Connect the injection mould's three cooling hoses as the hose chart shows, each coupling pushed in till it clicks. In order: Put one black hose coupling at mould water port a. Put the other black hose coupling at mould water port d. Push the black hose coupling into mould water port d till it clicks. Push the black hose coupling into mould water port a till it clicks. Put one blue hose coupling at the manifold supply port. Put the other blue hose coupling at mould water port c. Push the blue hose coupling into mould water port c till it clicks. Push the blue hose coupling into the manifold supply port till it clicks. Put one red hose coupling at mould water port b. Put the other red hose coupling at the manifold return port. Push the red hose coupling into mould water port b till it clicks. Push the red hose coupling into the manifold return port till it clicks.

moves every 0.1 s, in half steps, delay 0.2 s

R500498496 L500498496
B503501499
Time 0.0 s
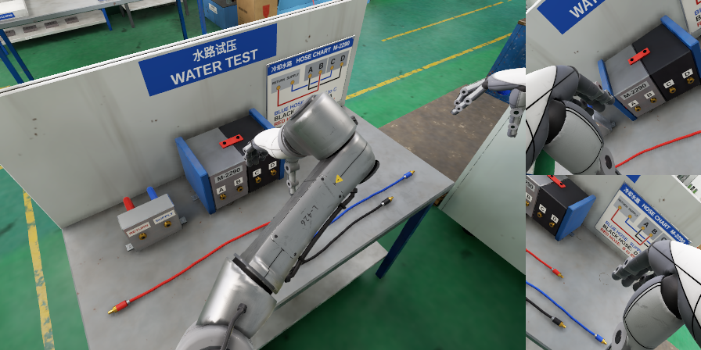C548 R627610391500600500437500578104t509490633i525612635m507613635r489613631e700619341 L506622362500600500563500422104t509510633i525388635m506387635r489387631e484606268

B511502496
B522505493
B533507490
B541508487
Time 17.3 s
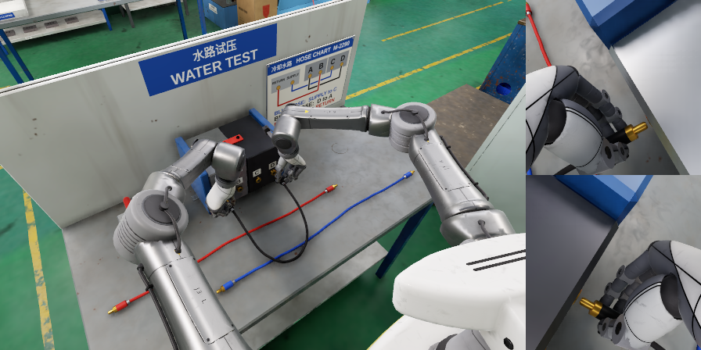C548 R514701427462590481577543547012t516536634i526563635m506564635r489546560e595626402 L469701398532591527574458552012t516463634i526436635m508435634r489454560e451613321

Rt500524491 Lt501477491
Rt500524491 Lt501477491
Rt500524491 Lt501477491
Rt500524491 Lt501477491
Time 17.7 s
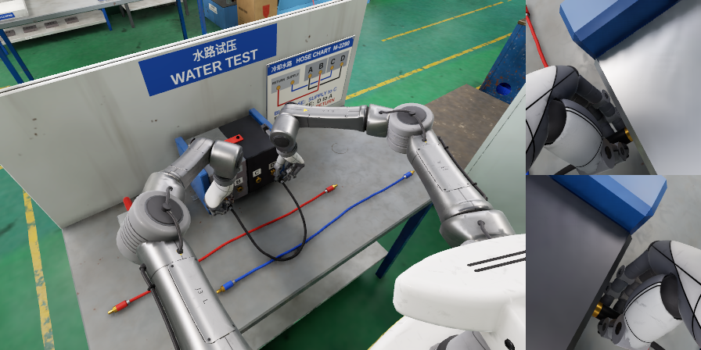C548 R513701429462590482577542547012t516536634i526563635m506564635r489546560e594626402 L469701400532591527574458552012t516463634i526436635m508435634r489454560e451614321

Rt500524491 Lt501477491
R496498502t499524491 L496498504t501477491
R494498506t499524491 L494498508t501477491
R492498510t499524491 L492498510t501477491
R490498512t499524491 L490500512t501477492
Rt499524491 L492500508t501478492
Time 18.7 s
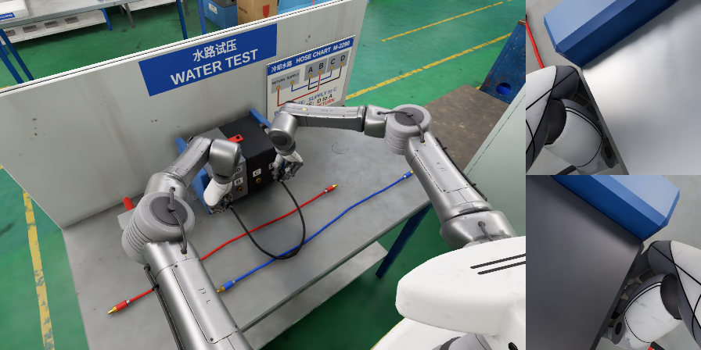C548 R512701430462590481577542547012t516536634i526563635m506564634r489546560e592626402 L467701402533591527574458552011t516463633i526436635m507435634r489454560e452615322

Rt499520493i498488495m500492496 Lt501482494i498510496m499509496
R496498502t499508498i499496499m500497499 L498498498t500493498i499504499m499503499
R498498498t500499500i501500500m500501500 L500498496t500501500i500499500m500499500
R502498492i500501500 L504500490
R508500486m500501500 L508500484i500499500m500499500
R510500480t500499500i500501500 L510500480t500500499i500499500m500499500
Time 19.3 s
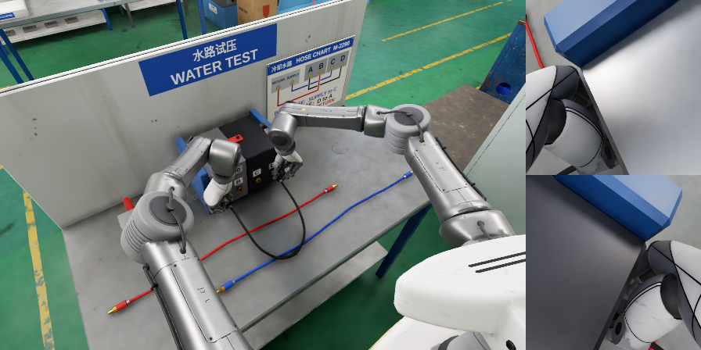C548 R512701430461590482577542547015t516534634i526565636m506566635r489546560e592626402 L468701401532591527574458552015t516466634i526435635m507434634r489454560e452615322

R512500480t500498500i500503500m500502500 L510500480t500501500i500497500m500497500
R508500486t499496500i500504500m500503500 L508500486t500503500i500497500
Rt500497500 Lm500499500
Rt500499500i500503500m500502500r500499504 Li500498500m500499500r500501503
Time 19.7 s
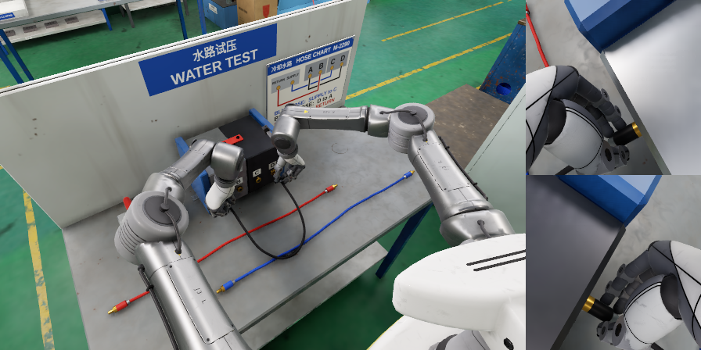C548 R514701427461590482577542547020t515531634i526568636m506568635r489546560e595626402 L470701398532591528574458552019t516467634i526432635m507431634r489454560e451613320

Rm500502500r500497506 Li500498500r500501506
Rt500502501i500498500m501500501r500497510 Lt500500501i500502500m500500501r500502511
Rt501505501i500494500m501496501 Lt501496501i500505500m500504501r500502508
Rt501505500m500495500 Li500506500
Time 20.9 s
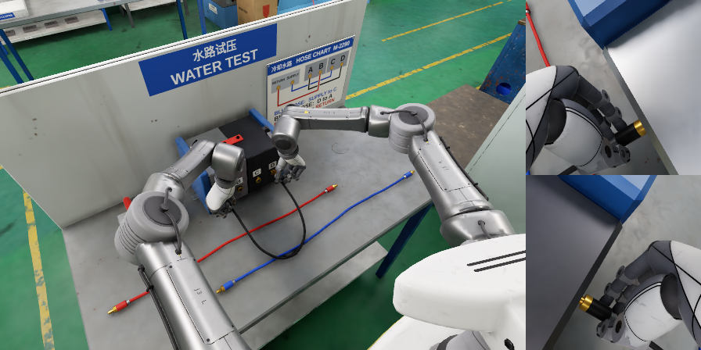C548 R514702427462590482577542547011t516535635i526563636m507560636r489543570e595626402 L470702398532591527574458552013t516467635i526435636m507441636r489457571e451613321

Rt504532487r500500497 Lt503476492i498511496m499510494r500500497
Rt504531487i496482493m498486493r500500497 Lt504466487i497515495m498515491
Rt504531487r500500497 Lt504468487m498515492r500500497
Rt504531487r500501497 Lt504469488r500500497
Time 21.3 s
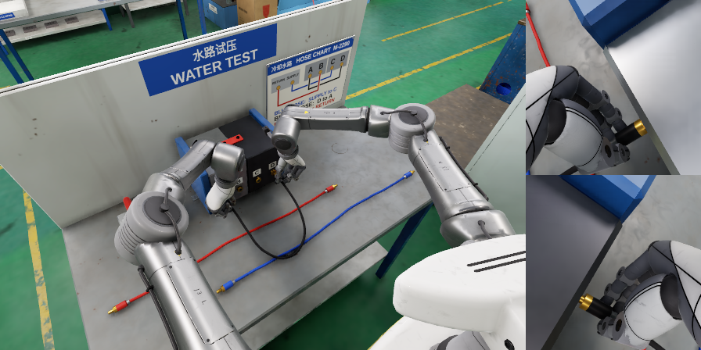C548 R514702427461590482577543547009t516536635i526563636m507560635r489543566e595626402 L470701398532591527574458552009t516465635i525437635m506442636r489457569e451613321

R498496500t504531487r500501497 L496498498t504469487r500500497
R496494504t504531487r500501497 L494496502t504468487r500500497
R494494508t504531487r500501498 L492496508t504468487i498515494r500499497
R490496514t504531487 L490496514t504468487m498515492r500499497
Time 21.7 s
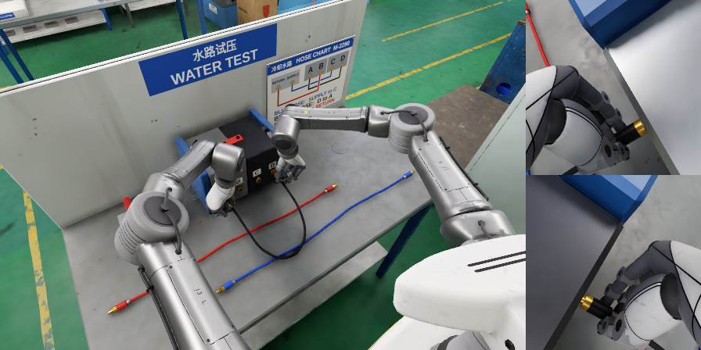C548 R514701427462590481577542547009t516536635i525563636m505560635r489544562e595626402 L469701398532591527574458552009t516464635i525437636m508442636r489457565e451613321

R486498520t504531487r500501499 L486498520t504468487
R484498524t504531487r500501499 L482500524t504468487r500499498
R484500522t504531487 L480500524t504467487
R488498518t504531487 L484500520t504467487r500499499
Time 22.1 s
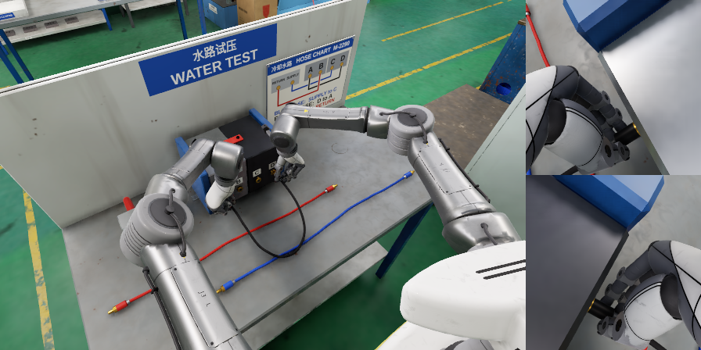C548 R513701429462591481577542547009t516536635i525563636m505560636r489546561e592627402 L469701400533591526574458552009t516465635i526437636m509443635r489455562e452615322

Rt504531487 Lt504467487r499498499
Rt504531487 Lt504467487
R496496508t504531487 L488498514t504467487
R500496502t504531487 L492498510t504467487e506490502
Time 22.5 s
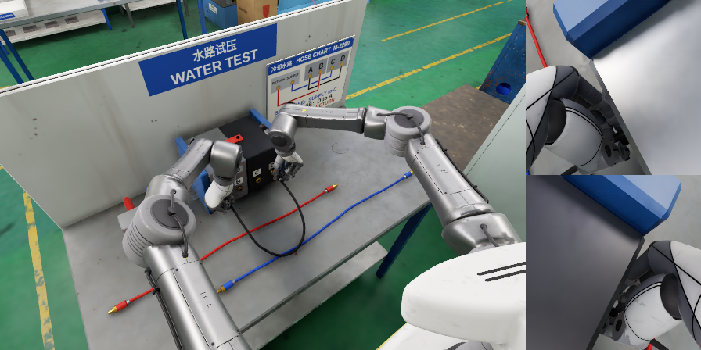C548 R512701429462591481577542547009t516536635i525563636m505560636r489546560e591627402 L469701400533591526574458552009t516465635i526438636m509443635r489453560e452616322

R502496498t504531487 L496498504t504467487e504488500
R506496494t504531487 L498496500t504467487e500494500
R506496492t504531487 L498496500t504467487e500502502
Rt504531487 Lt504467487
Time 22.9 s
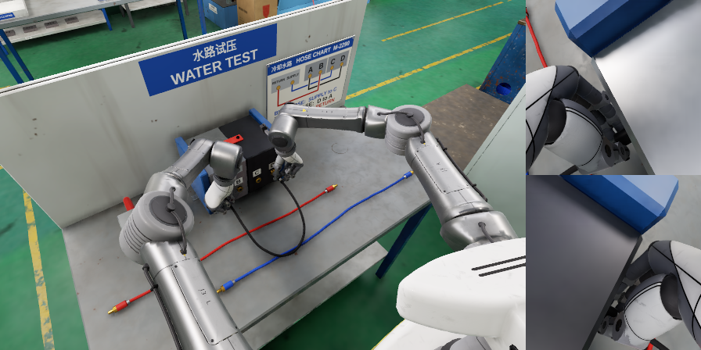C548 R512701429461590482577542547008t516536635i525563636m505560636r489546560e593626402 L469701400533591527574458552009t516465635i526438635m509443635r488453560e452613322

Rt504531487 Lt504467487
Rt504531487 Lt504467487
Rt504531487 Lt504467487
Rt502523491i498488495m501492495r500500502 Lt503475491i498509496m497508495r501501502
R504494494t500506497i500500498m501504498r500499506 Lt500492497i499498499m498496499r501501505
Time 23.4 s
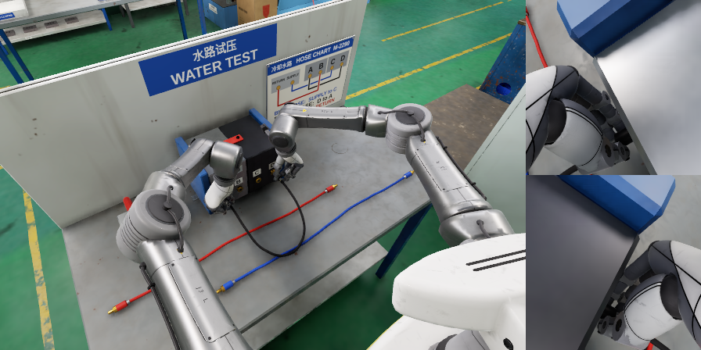C548 R512701429461590482577543547008t516536635i526563636m505560636r489546560e593626402 L469701399533591527574458552009t516465635i526438635m509443635r488453560e452613321

Rt499493499i500510499m501513499r500500507 Lt499506499i500490500m499486500r500503509
Rt498490500i500510499m501513500r500497508 Lt499509499i500489500m499485500r500501506
Rt498490500i500509500m501510501r500499505 Lt498510500i500491500m499487500r500501505
Rt499495500i500504500m500503500r500499503 Lt499504500i500497500m499495500r500501503
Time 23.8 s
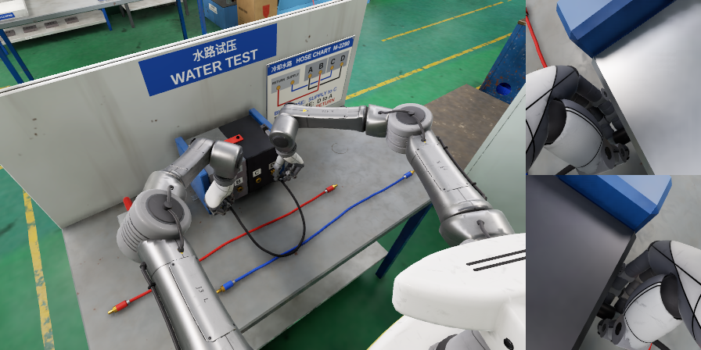C548 R513701429461590482577542547024t515531634i526571635m506571635r489545568e594626402 L469701400533591527574458552024t515469634i526429635m508430635r489456568e452613321

Rt500499500i500501500
Ri500499500 Lm500501500
L500496496
R500496496t500501500 L500494496
R502492496 L500492494
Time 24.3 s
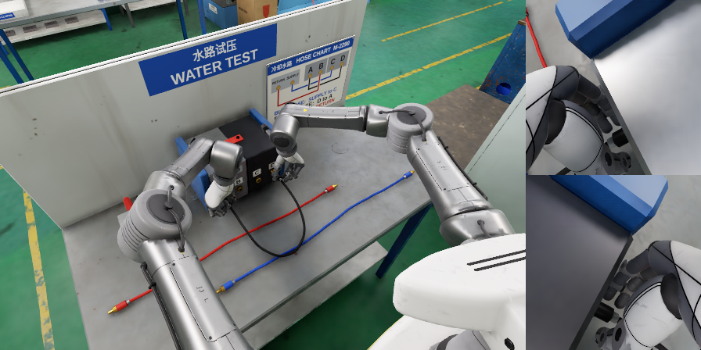C548 R513701429461590482577542547032t515526634i526574635m507574635r489544571e594626402 L468701400532591527574458552032t515473634i526426635m507425635r489457571e452613321

R504488498 L500490494
R508482496 L498482488
R514472492 L498474480
R514464480 L508464476
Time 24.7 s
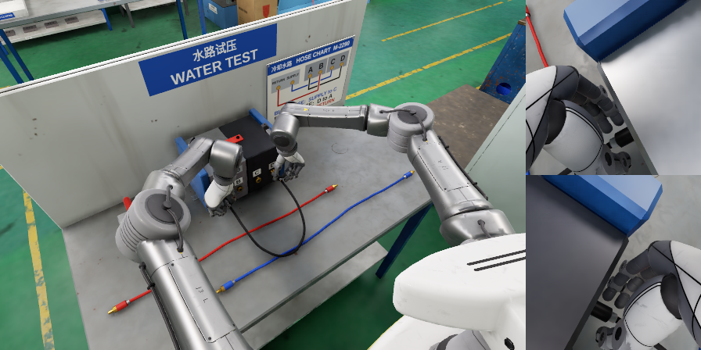C548 R514699429461590482577543547031t515527634i526574635m507574635r489544571e595625402 L468699399532591527574458552032t515473634i526426635m507425635r489457571e451611320

R510462470 L520460476
R506466468 L522466480
R504476474 L518474486
R500486484 L510486490
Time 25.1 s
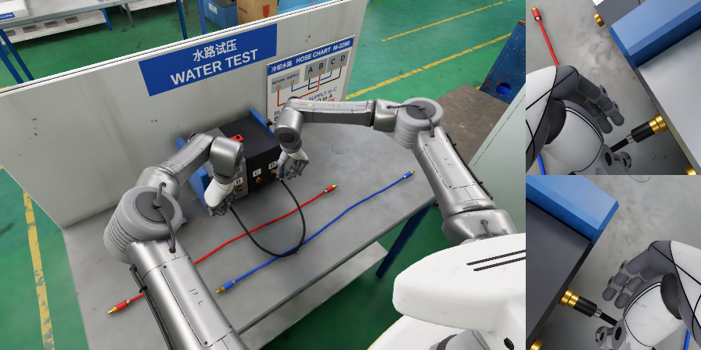C548 R516692424461590482577543547031t515527634i526574635m507574635r489544571e599620402 L471692395532591528574458552032t515473634i526426635m507425635r489457571e449605317

hold
hold
hold
R514496500500504498500i500499500 L502496490498494502500i500501500m500501500
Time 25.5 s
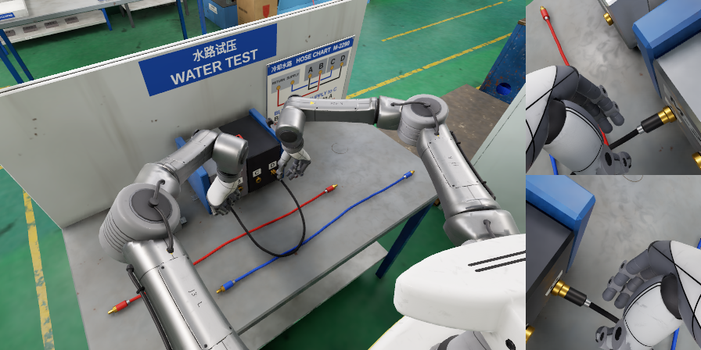C548 R517690422461590482577542547031t515527634i526574635m507574635r489544571e599619402 L473690394532591528574458552032t515473634i526426635m507425635r489457571e449603317

R532494502500512496500t500503500 L502494482496488502500t500498500
R558490506498520494500t501511498i499495499m500496499r500500498 L504492472494480502500t501489498i499505499m500505499r500499498
R578488510498528490500t499500500i499500500m500501500r500499500 L502490462492472502500t500500501i499500500m500501500r500499500
R598488514498536488500i500501501m500500501r500500501 L502488452488464502500t500492498i499504499m500504499r500500499
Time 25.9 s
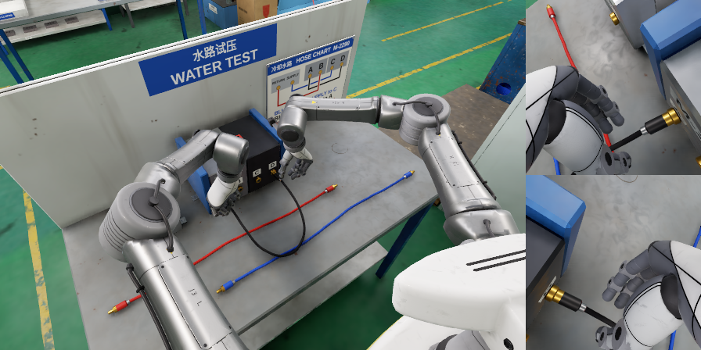C548 R521690423462591484581541542028t515529634i526573635m507574635r489544571e604618402 L473689392530591528571459558029t515472634i526427635m507427635r489457571e450602316

R612488514498542486500r500500501 L504488444486460504500t499504501i501498501m500498501r500501501
R618490516498544484500 L504492442486456504500
R618494516496544484500 L502494444486456504500r500500501
R618500516496544484500 L502500444486456504500m500499500
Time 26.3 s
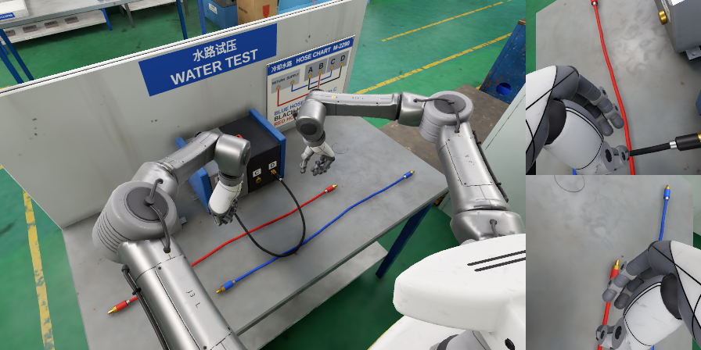C548 R544687427467594493593534517029t515528634i526573636m507573635r489543571e618616400 L473687381520594527553467578024t516468634i525428635m507428635r489457571e448599314

R618504518498544484500e554496486 L502504444486456502500t500501500e494502496
R618508518498542484500e548498486 L502508444484456502500
R618508516496544484500e546504486 L502510442484456502500
R618508518498544486500e544506486 L500512442484456504500
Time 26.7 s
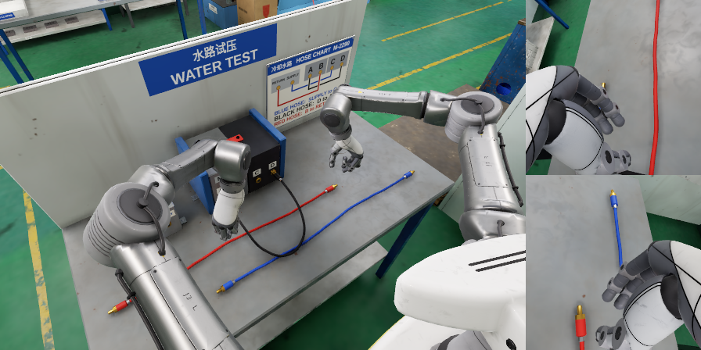C548 R570688432476597501596524485029t515528634i526573636m507573635r489543571e632615397 L474688370509597522525476594029t515471634i526427636m507427635r489457571e446598312

R616510518498544486500 L500512444486456504500
R616510518498544484500 L502510444486456502500
R616510518498542484500 L502510444486456502500
R616508518498542484500 L500510444486456502500
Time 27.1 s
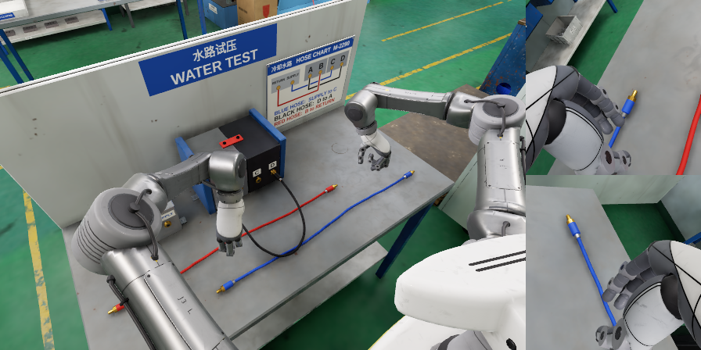C548 R596691436487599505587514453029t515528634i526573636m507573635r489543571e643616393 L474690357500599513493487599029t515472634i526427636m507427635r489457571e442599309

R614508516498542484500 L500512446486458502500
R602508516500538486500 L500510450486462502500
R586506514500532488500 L500508458488468502500
R562504508500524492500 L500504470492476500500
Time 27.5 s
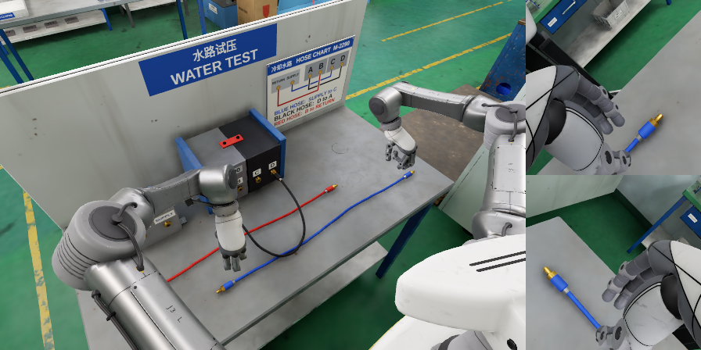C548 R622693441500600505569504428029t515528634i526573636m507573635r489543571e649618390 L474693346495600502462496592029t515472634i526427636m507427635r489457571e437601303

R538502504500516494500 L500504480496484500500
R518500500 L498502488498492500500
hold
L500498496
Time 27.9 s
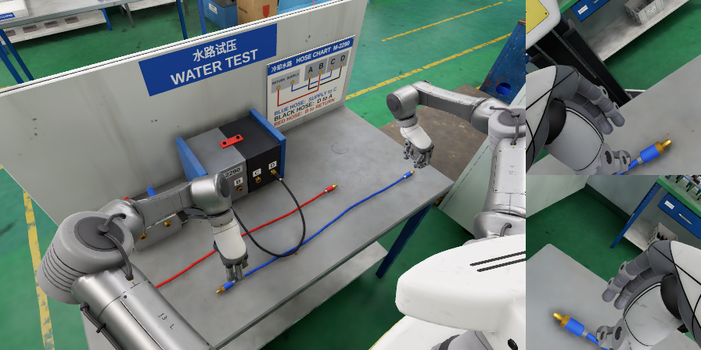C548 R634694443505600503556500417029t515528634i526573636m507573635r489543571e650620390 L475694340494600496447500585029t515472634i526427636m507427635r489457571e434602301

hold
R500498498 L500500498
R502512500 L496514496
R504528500500502500500 L494530494e502518510
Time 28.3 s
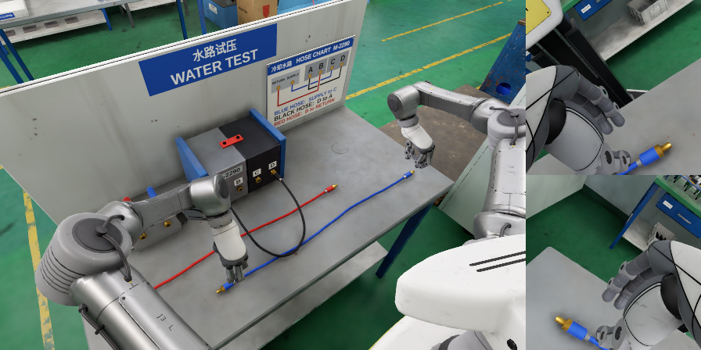C548 R634695443506600504557500418029t515528634i526573636m507573635r489543571e650620390 L475694340494600496447500585029t515472634i526427636m507427635r489457571e434602301

R506546502502504500500 L492550494500498500500e502526514
R508560504502506500500 L490562494e498538514
R508558504 L492560492502498500500
R506548502 L494550494502498500500
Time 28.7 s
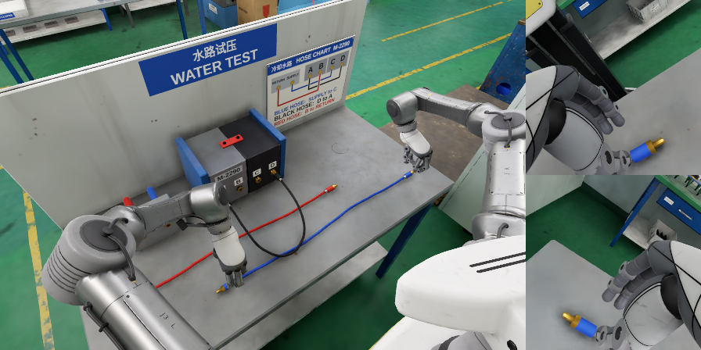C548 R636705445506600504554500416029t515528634i526573636m507573635r489543571e649625391 L473704339494600496446501584029t515472634i526427636m507427635r489457571e434607303

R504536498 L496538494
R500528496 L498530496
R500520496 L500522498
R500512498 L500516498
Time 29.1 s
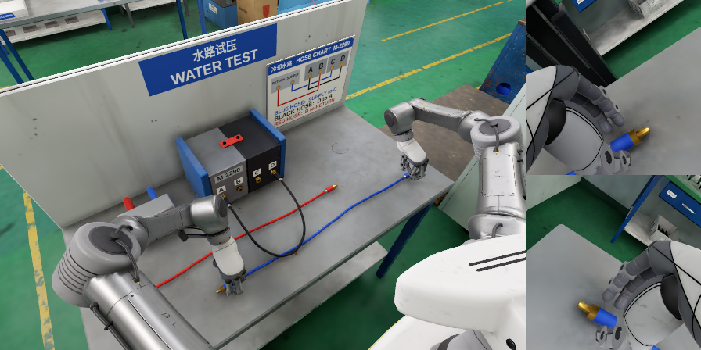C548 R637714445506600504554500416029t515528634i526573636m507573635r489543571e647630393 L472714339494600496446500584029t515472634i526427636m507427635r489457571e433614304

R500506498
hold
R498500498500502500500
hold
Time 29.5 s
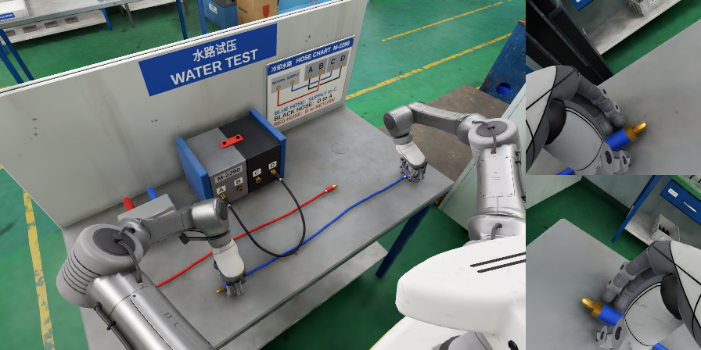C548 R637716445506600504554500416029t515528634i526573636m506573635r489543571e646631393 L472716338494600496446500584029t515472634i526427636m507427635r489457571e433615305

hold
Rt500502500i500496499m500499500 Lt500498500i500503500m500501501
Rt501505500i500493499m500496500 Lt501495500i500506500m500504501
Ri500494500 Li500506500
Rt501504500i500496500m500496500 Lt501496500i500507499m500505500
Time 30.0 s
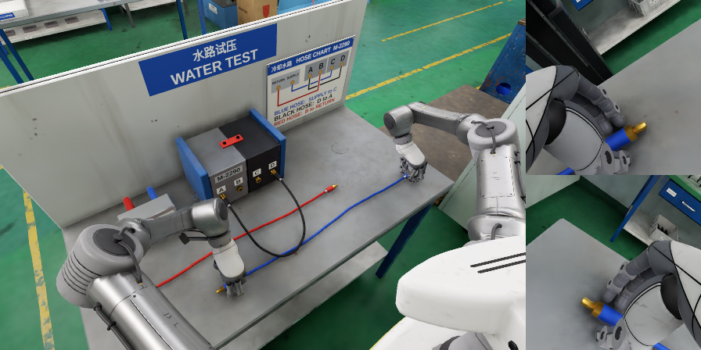C548 R637716445506600503553500415026t515529634i526570635m507573635r489543571e646631393 L472716338494600496446500584027t515471634i526429636m507427635r489457571e433615305

Rt501503500i500495500m500497501 Lt501496500i500507499m500505500
Rt501504500i500495500m500497501 Li500506500m500505500
Rt500501500i500499500m500496501 Lt500501500i499500500m500504501
Rt500499500m500496500 Lt500499499i499501499m500499500
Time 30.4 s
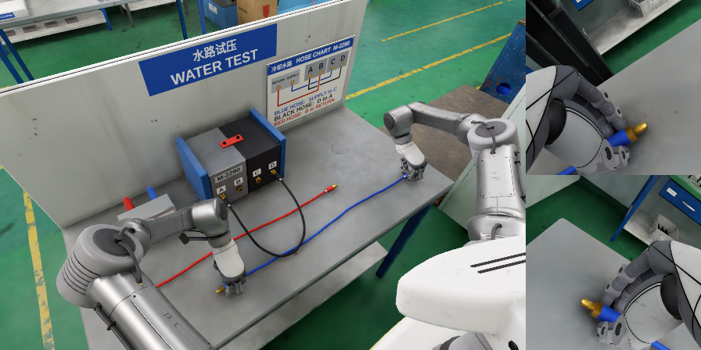C548 R637716445506600503553500415016t516533634i526564636m507567635r489543571e646631393 L472716339494600496446500584015t516466634i526436636m507434635r489457571e433615305

Rm500495500 Lt501488497i498506498m500503499r500500499
Rt501507498i499496499m500499499 Lt502478493i498511497m499507497r500500497
Rt502518495i498491497m500496498r500500497 Lt503472490i498515495m499511495r500500497
Rt503527491i498488496m500491496 Lt502474490m499511495r500500497
